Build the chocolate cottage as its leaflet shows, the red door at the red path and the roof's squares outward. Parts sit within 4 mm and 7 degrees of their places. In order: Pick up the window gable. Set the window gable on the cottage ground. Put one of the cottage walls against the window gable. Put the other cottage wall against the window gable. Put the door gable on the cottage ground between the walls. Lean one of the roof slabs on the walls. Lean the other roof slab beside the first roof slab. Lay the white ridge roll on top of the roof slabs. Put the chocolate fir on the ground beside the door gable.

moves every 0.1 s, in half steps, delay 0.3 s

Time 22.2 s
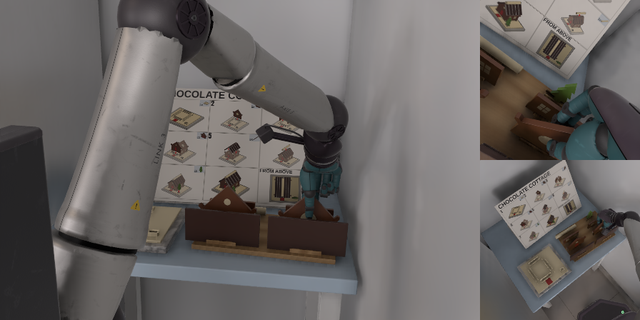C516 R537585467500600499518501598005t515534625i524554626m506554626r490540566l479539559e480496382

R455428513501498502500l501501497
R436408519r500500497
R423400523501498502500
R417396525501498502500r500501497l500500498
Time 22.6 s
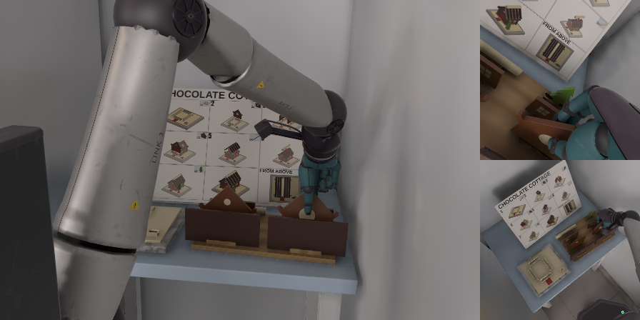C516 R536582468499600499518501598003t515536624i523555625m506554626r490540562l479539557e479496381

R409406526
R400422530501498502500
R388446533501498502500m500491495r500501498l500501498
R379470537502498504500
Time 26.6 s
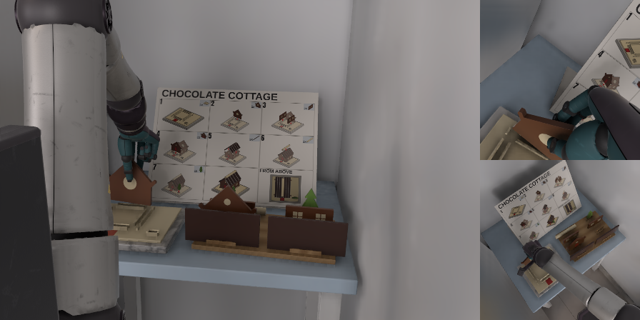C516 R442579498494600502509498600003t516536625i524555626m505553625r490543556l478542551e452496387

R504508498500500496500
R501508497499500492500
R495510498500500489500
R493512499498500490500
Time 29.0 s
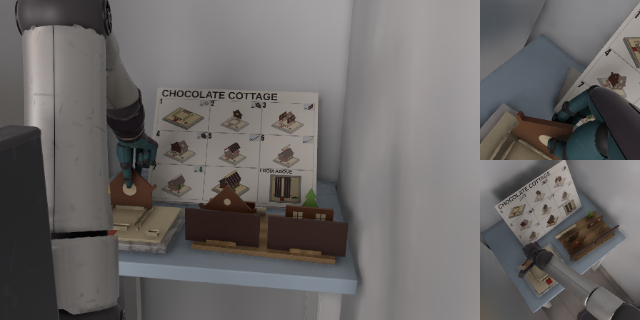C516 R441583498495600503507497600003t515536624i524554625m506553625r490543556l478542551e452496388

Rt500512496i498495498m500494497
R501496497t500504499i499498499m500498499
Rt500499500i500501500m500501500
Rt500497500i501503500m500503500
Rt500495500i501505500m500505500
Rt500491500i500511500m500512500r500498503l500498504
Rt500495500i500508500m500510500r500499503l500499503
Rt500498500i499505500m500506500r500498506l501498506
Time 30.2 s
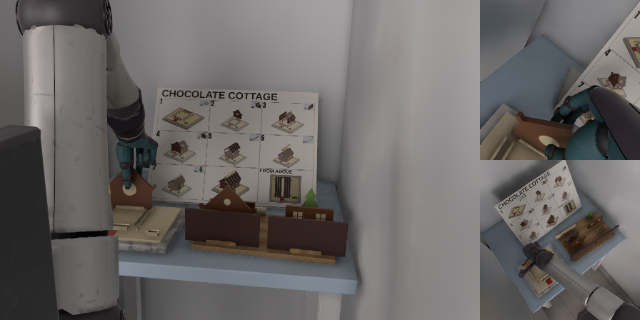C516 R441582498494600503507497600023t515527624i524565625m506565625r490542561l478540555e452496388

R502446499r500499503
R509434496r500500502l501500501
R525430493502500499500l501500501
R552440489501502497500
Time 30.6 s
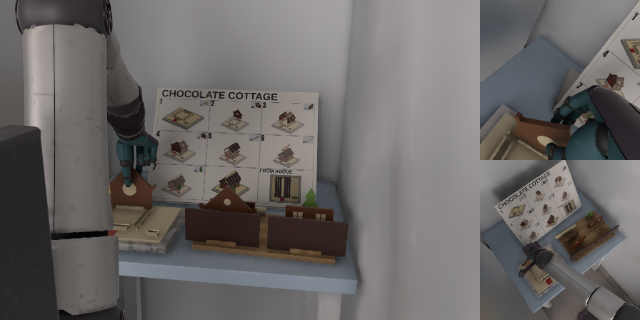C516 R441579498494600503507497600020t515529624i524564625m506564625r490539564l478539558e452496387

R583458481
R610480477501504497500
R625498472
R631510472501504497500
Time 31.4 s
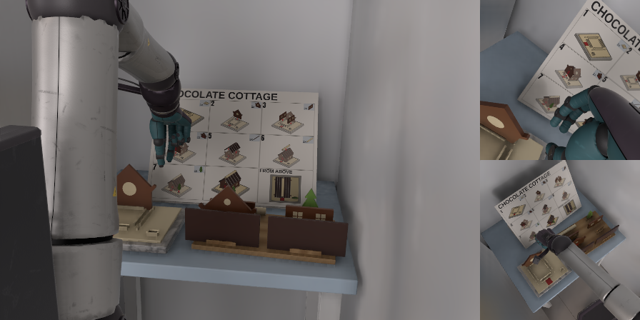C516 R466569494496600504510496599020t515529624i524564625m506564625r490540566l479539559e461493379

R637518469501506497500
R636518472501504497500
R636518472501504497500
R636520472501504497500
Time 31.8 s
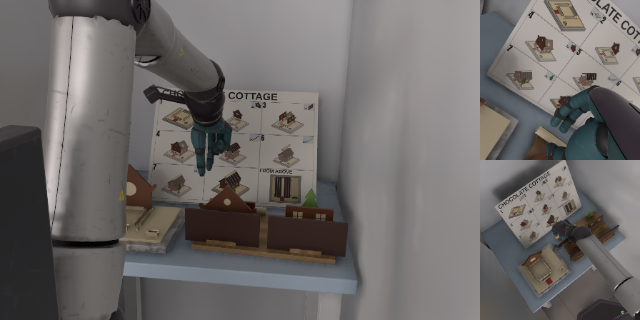C516 R488572489498600506512495599020t515529624i524564625m506564625r490540566l479539559e467493378

R635520470501504497500
R635520470503504497500e548516516
R635520470503504497500
R625522472503504497500
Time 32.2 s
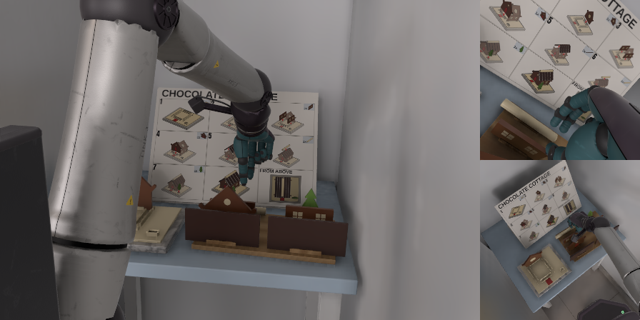C516 R511575485499600506514494599020t515529624i524564625m506564625r490540566l479539559e475494380

R612524476501504497500
R585526481502504499500
R555522487
R527516493
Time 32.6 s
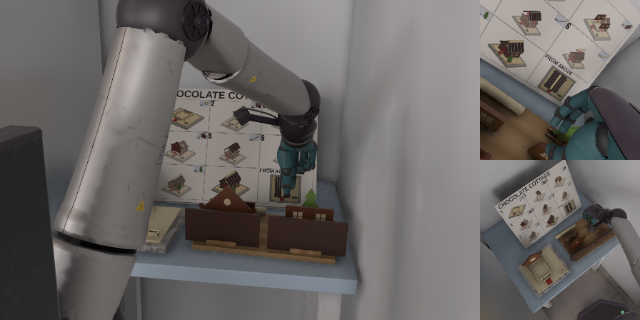C516 R532579480501600507516493598020t515529624i524564625m506564625r490540566l479539559e483498383

hold
hold
hold
hold
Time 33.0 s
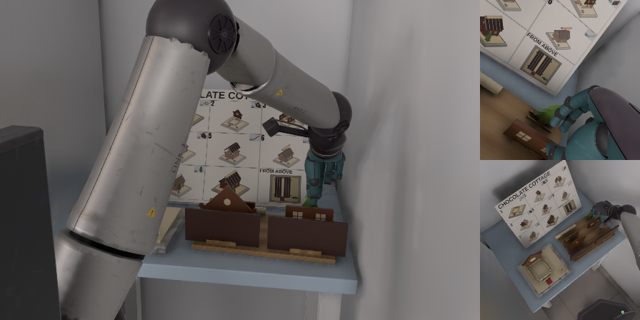C516 R542583479501600508518492598020t515529624i524564625m506564625r490540566l479539559e488500384

hold
hold
R497500499
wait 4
R499504498
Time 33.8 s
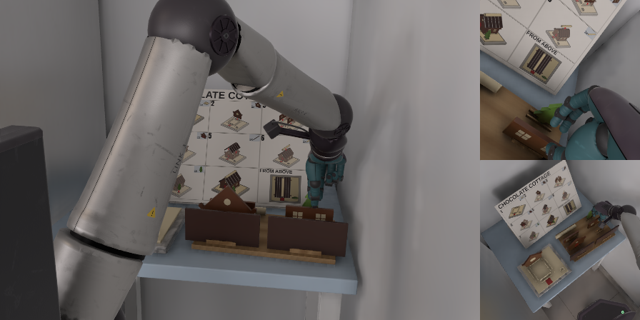C516 R542583479501600508518492598020t515529624i524564625m506564625r490540566l479539559e488500384

R497512497499502498500
R497526497
R497536497t500505500i500496500m500495500
R499536498
R499528498i500496500
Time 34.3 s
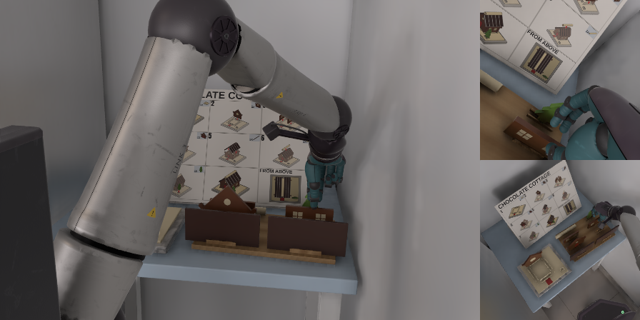C516 R541585479502600507518492598020t515529624i524564625m506564625r490540566l479539559e488500384

R499514498t500504500i500495500m500495500
Rt500504500m500495500
Rt500504500i500495500
Ri500495500m500495500
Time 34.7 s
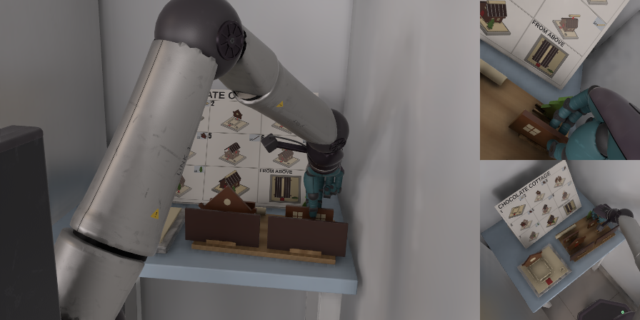C516 R541590479502600507519493598011t515534624i524560625m506560625r490540566l479539559e489501385

Rt500499500i500495500m501500500
Rt500506498i499498499m500497499
R497498499t501513496i498497498m500496497r500501498l500500498
R497490499t502519493i498495497m499493496r500500497
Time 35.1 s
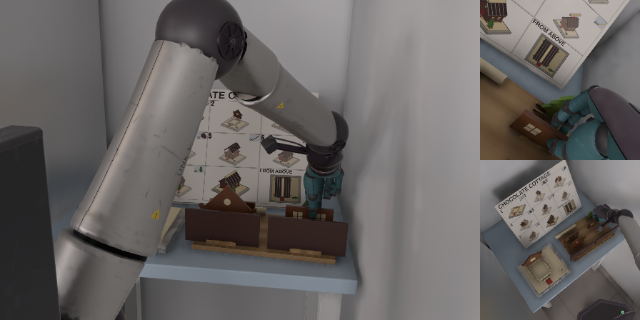C516 R541590479502600507519492598005t515535625i524555626m506555626r490540566l479539559e490501385

R489474500500494500500t502517494l501500497
R476450500500488500500i499492497m499492496r500500497
R457426501500480500500t501515495r500500497l501501498
R438406503500472500500l500500498
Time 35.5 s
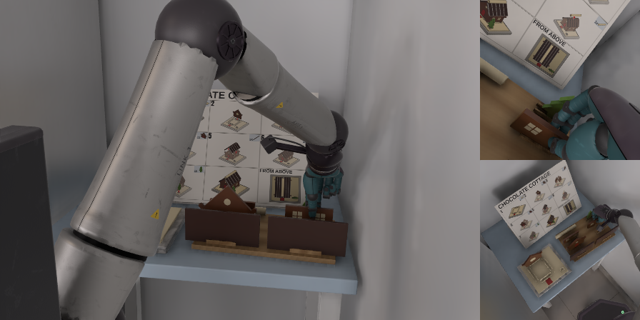C516 R541589479502600507518493598003t515538624i523556625m506556625r490540563l479539557e489501385

R425396502500466500500r500500497l500500498
R418390503500464500500
R416392502500462500500r500501497l500501498
R412398503500460500500
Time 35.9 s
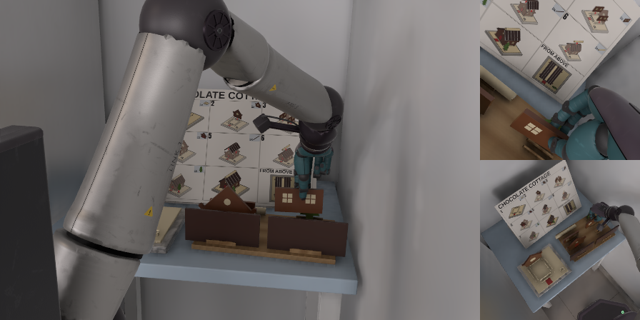C516 R534578479501600507507493600003t515537624i524556625m506555625r490540561l479540555e486498382

R408414503498458501500
R399438504498456501500r500501498l500501498
R393460505498456501500
R389476504501454502500
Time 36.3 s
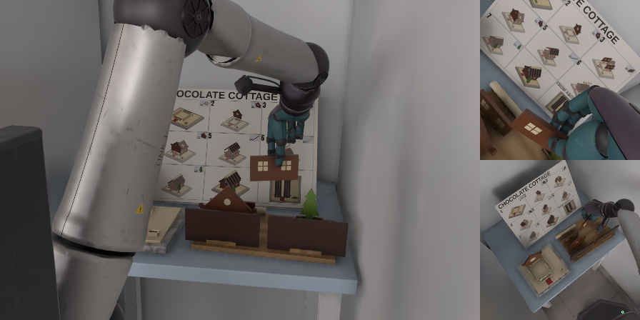C516 R520561480500600507485493599003t515537624i524556625m506555625r490541558l478541553e481495377

R387486505501454502500r500502499
R385488506501452502500
R385490506500452500500
R387490505500452500500
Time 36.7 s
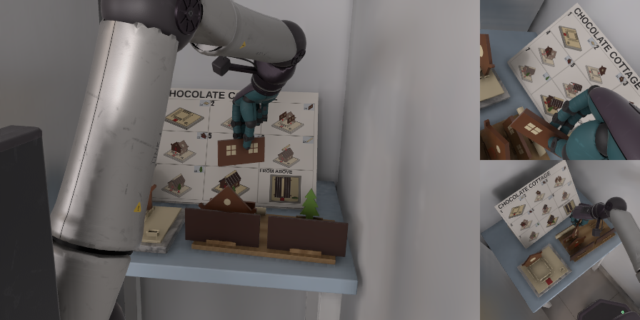C516 R500554481498600507457493590003t515537624i524556625m506555625r490542556l478541551e478494376

R386490503500452500500
R386490503500452500500
R384492504500452500500
R385492506498452501500
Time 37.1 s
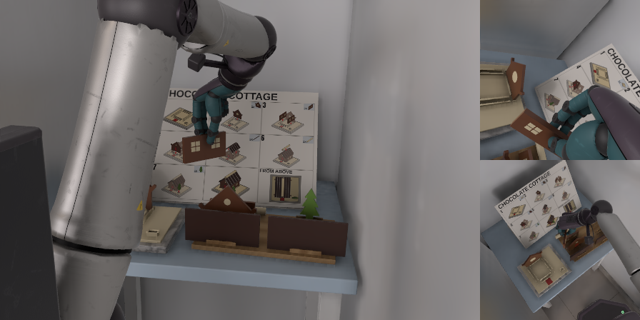C516 R481552483496600506434493575003t515537624i524556625m506555625r490543556l478541551e477494378

R385490506499452503500
R387490505501452502500
R386490503501452502500
R384490504500452500500
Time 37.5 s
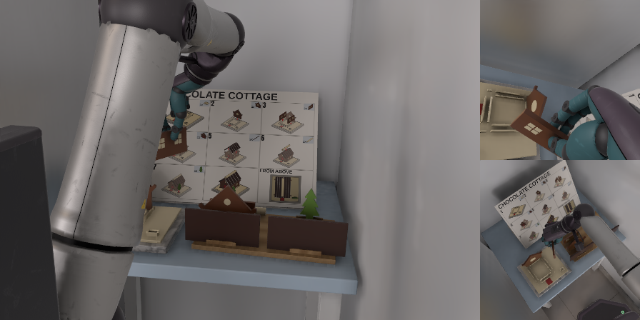C516 R461551484495600504416494554003t515537624i524556625m506555625r490543556l478541551e476496383

R389494504500454500500
R395504504500456500500
R412528503501464502500
R434558503501474502500
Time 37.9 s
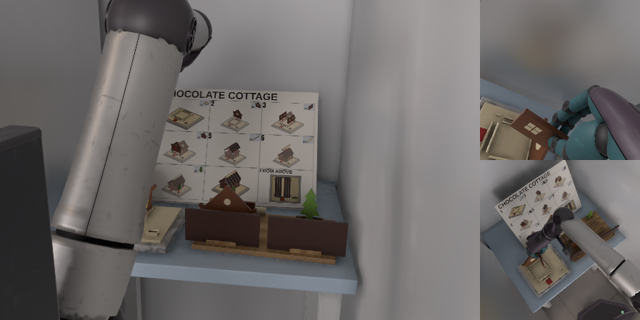C516 R442550485494600503405494529003t515537624i524556625m506555625r490543556l478541551e475499391

R459590500501484502500
R476614500
R486624497
R492624497500500500500
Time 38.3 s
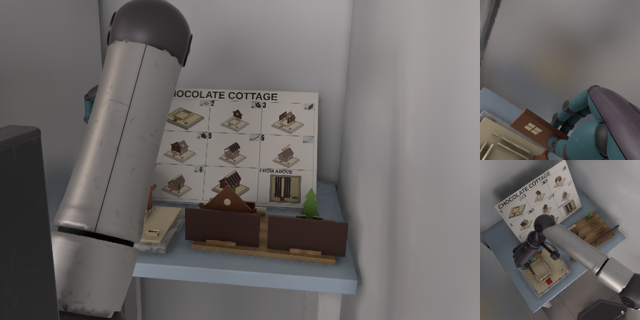C516 R430558486493600502401493512003t515537624i524556625m506555625r490543556l478541551e474503398

R497604497e501516523
R498576496i498491497m500493497e499512518
R498544496
hold
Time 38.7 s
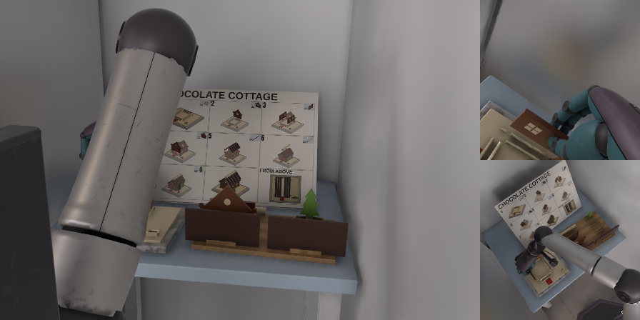C516 R428578486493600501401493511003t515537624i524556625m506555625r490543556l478541551e475506402

hold
hold
hold
hold
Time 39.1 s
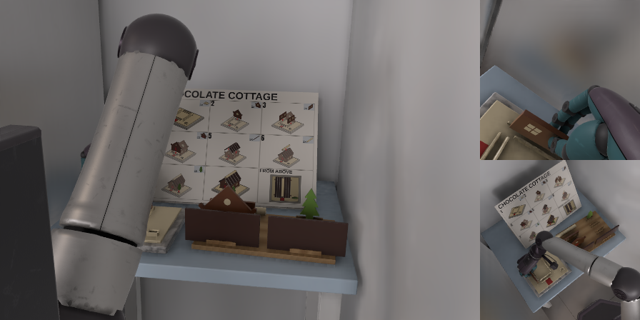C516 R427584486493600501401493511003t515537624i524555625m506556625r490543556l478541551e475507403

hold
R504498498
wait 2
R502498499
R503498501
R504500505498502501500
R505500507
R503504507498502501500
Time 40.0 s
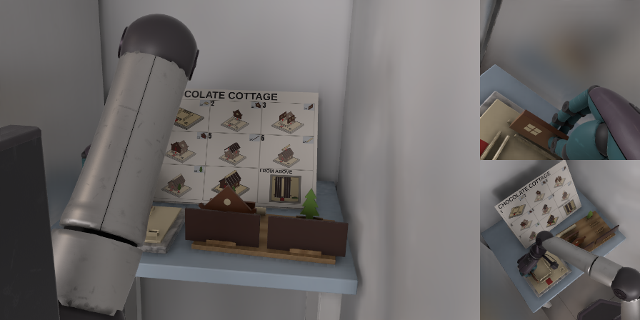C516 R428584486493600501401493511003t515537624i524555625m506556625r490543556l478541551e475507404

R502508506498502501500
R502514504
R503516501
R502514499
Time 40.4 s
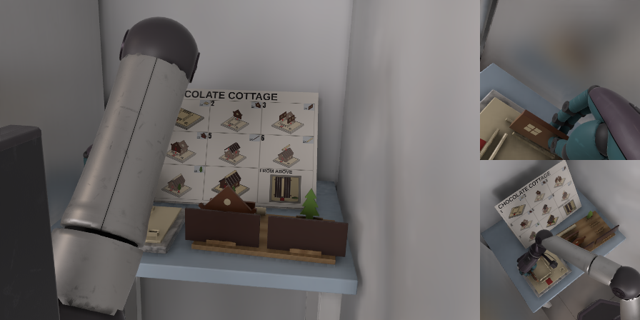C516 R428584487493600500401493512003t515537624i524555625m506556625r490543556l478541551e475508405

R501510497
hold
R501502497
hold
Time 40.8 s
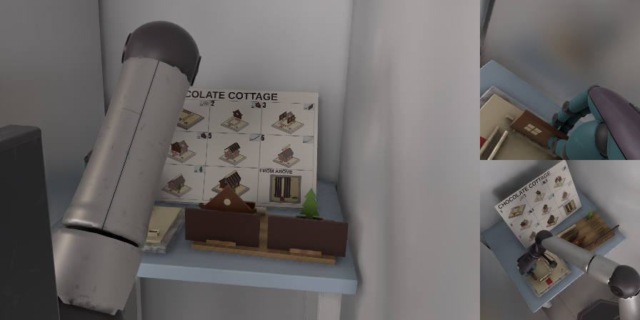C516 R428587488493600500401493513003t515537624i524555625m506555625r490543556l478541551e476509406

hold
R503498497t501508498i499496499m500496499
Rt500499500i500499500m500499500
Rt500498500i500502500m500502500
R501498497t500496500i500504500m500504500
Rt500493500i501510500m500509500r500499502l500499501
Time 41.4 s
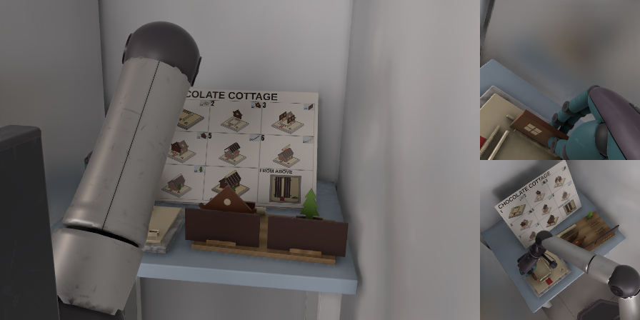C516 R428587488493600500401493513004t515537624i524555626m507556626r490543556l478541551e476509406

Rt500493500i500509500m500508500r500497503l501497503
Rt500496500i500505500m500505500r500498506l501498505
Rr500499504
R501492497t500501500r500500503
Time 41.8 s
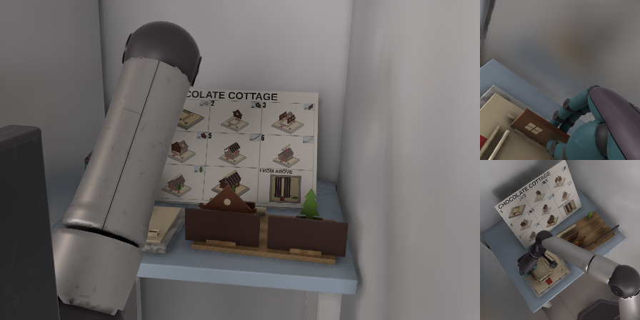C516 R428587488493600500401493513015t515531625i524562626m507562626r490542557l478541551e476509406

R501482497r500500502l500500502
R508466499500506500500
R519448498499512498500r500500502l500500502
R534436498498524496500r500500502
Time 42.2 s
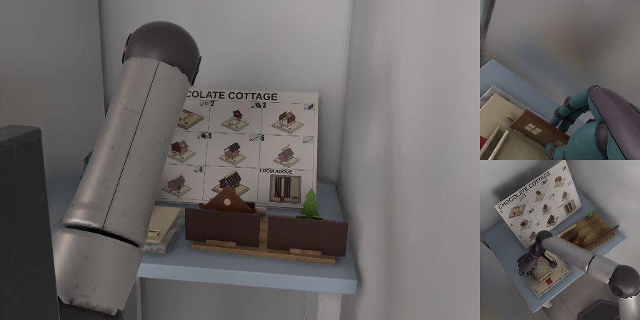C516 R428587488493600500401493513021t515529625i524565626m507565626r490541562l479539556e476509406

R547432497497534497500l500500502
R558432497496542495500r500500502
R566436497494548496500
R569446499494550496500
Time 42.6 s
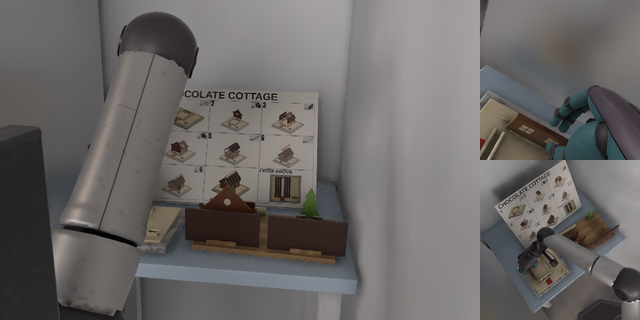C516 R431579488494600500402494521020t515529625i524564626m507565626r490540564l478539558e475506403

R573464497494550496500
R573484497496550495500
R577500497496550495500
R577512497496550495500
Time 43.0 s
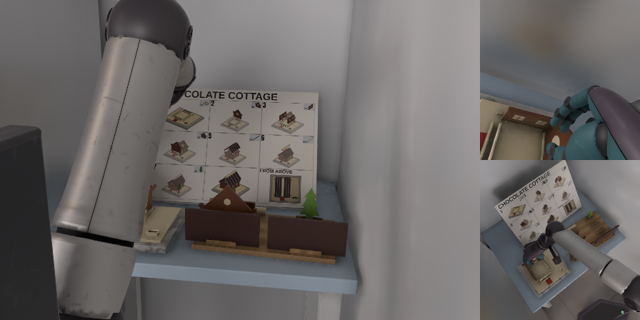C516 R443569488496600498413498549020t515529625i524564626m507565626r490540566l478539559e474499392

R577516497494550496500
R578518499494548496500
R580518498495548493500
R580518498495548493500
